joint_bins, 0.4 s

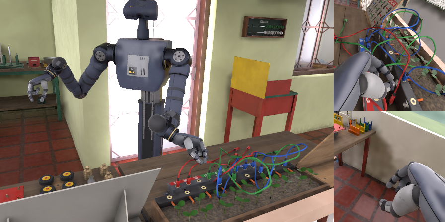R joints -11 37 32 140 31 -89 51, 419 -414 214, 36 16 -92, 74 -65 17, 15, tips 15 25 124, 15 68 126, 6 43 74, -10 40 66, -21 39 59. L joints 26 1 4 85 -63 -93 134, 578 447 128, 59 56 -58, 69 -73 0, 0, tips 14 -44 122, 16 -58 124, 6 -44 64, -10 -43 57, -22 -41 52. Torso joints 719. Base. Camera 1451 557 611, -91 -26 -32, -29 96 4

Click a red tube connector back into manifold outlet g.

128 128 129 128 128 128 128 40 128 128 128 128 128 128 128 128 128 128 128 128 128 128 128 125 133 124 106 129 140 156 0 128 129 130 127 126 130 128 129 136 129 130 135 128 130 134 128 128 128 128
